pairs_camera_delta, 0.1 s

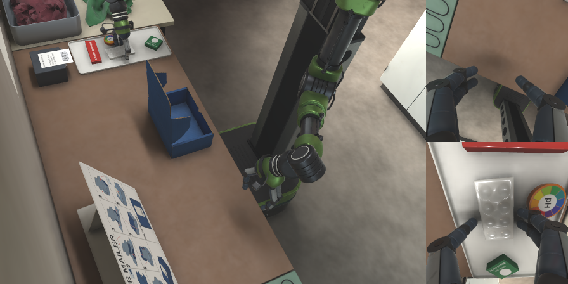R -373 -384 1692, -15 56 81, -46 -77 45, 68, tips 0 -43 145, 12 42 147, -12 42 147. L 128 156 1204, -26 66 71, -71 -63 32, 66, tips 0 42 146, 12 -41 147, -12 -41 147. Base. Camera 1223, 14 -57 -81

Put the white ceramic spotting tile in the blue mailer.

R: position x=+0 y=+0 z=+1 rotation rx=+0.1 ry=+0.0 rz=+0.0 grip=-9 thumb thumb_x=+0 thumb_y=+5 thumb_z=+0 index index_x=+0 index_y=-5 index_z=+0 middle middle_x=+0 middle_y=-5 middle_z=+0 | L: position x=+0 y=+0 z=+0 thumb thumb_x=+0 thumb_y=+0 thumb_z=+0 index index_x=+0 index_y=+0 index_z=+0 middle middle_x=+0 middle_y=+0 middle_z=+0 | base forward=+0 left=+0 turn_left=+0.0
